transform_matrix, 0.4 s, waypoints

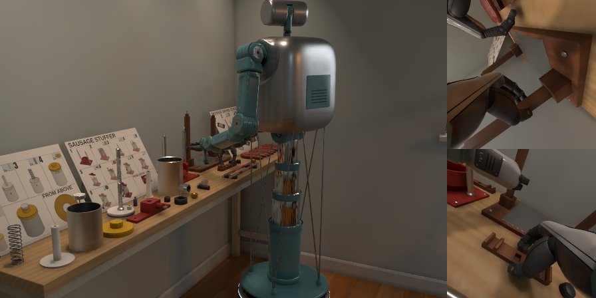R 347 81 825, -10 27 -96, 94 33 0, 44, tips 15 17 125, 21 76 126, 4 76 125. L 456 251 919, 90 40 -17, -40 92 2, 16, tips 16 -31 124, 22 -62 125, 5 -62 125. Base. Camera -1371 1664 1376, 73 -66 -20, -67 -74 0
right matrix: -0.320 0.943 -0.096 0.347 0.903 0.334 0.271 0.081 0.288 0.000 -0.958 0.825; gripper: 0.044; thumb: 0.015 0.017 0.125; index: 0.021 0.076 0.126; middle: 0.004 0.076 0.125
left matrix: -0.161 -0.398 0.903 0.456 -0.053 0.917 0.395 0.251 -0.986 0.016 -0.168 0.919; gripper: 0.016; thumb: 0.016 -0.031 0.124; index: 0.022 -0.062 0.125; middle: 0.005 -0.062 0.125
base: 0.000 0.000 0.000

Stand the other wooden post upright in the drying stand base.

right matrix: -0.321 0.943 -0.094 0.347 0.903 0.334 0.272 0.081 0.287 0.002 -0.958 0.818; index: 0.021 0.075 0.126
left matrix: -0.160 -0.398 0.903 0.456 -0.053 0.917 0.395 0.251 -0.986 0.016 -0.168 0.916; gripper: 0.002; thumb: 0.017 -0.053 0.116; index: 0.021 -0.047 0.120; middle: 0.004 -0.054 0.122
